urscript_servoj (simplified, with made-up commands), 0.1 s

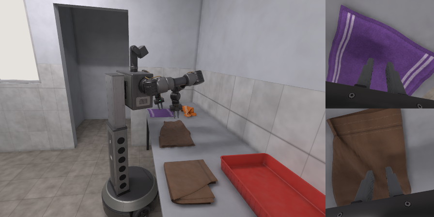R joints 102 15 -118 126 -66 -12 -49, 422 -132 117, 13 -1 -99, 91 -40 12, 25. L joints 94 37 -115 121 -64 -24 70, 482 233 90, 27 -5 -96, -95 18 -27, 25. Torso joints 761. Base. Camera -477 -1204 638, 54 79 -30, 83 -56 4
right: servoj([1.7775, 0.2548, -2.0629, 2.1917, -1.1450, -0.2043, -0.8602])
right: rq_move(198)
left: servoj([1.6334, 0.6420, -2.0013, 2.1145, -1.1125, -0.4143, 1.2200])
left: rq_move(196)
set_torso([0.761])
set_base([0.000, 0.000, 0.0000])

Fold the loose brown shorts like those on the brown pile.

right: servoj([1.7703, 0.2161, -2.0517, 2.2071, -1.1640, -0.2008, -0.6752])
left: servoj([1.6337, 0.5964, -1.9719, 1.9983, -1.0777, -0.3055, 0.9970])
set_base([0.000, 0.000, -0.0005])
